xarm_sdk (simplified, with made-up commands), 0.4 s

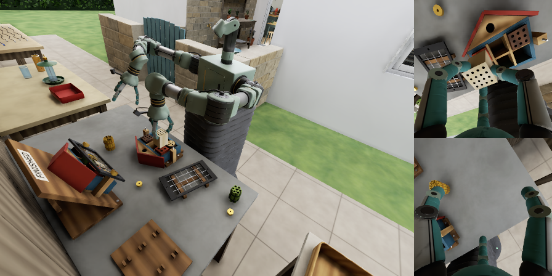R 492 -318 198, 46 -10 -88, -73 -60 -31, 142, tips 0 -82 147, 71 41 147, -71 41 147. L 470 58 183, 1 0 -100, 19 -98 0, 45, tips 0 24 145, 30 -16 146, -29 -16 146. Base. Camera 797 693 738, -56 -54 -63, -76 64 11
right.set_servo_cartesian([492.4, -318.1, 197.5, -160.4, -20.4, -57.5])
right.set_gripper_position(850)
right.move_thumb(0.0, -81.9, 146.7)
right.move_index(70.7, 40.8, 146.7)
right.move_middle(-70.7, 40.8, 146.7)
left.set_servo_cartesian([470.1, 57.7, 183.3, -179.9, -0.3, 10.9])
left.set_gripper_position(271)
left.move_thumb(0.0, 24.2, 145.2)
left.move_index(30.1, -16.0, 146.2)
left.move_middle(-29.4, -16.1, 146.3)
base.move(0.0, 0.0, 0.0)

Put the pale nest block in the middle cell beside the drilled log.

right.set_servo_cartesian([492.3, -318.1, 197.6, -160.4, -20.4, -57.5])
right.move_thumb(0.0, -81.8, 146.7)
right.move_middle(-70.7, 40.8, 146.8)
left.set_servo_cartesian([417.7, -11.2, 160.2, -180.3, -0.4, 10.5])
left.set_gripper_position(183)
left.move_thumb(0.0, 15.3, 141.9)
left.move_index(6.1, -9.0, 137.2)
left.move_middle(-4.6, -8.7, 137.3)
base.move(0.1, 0.0, 0.0)
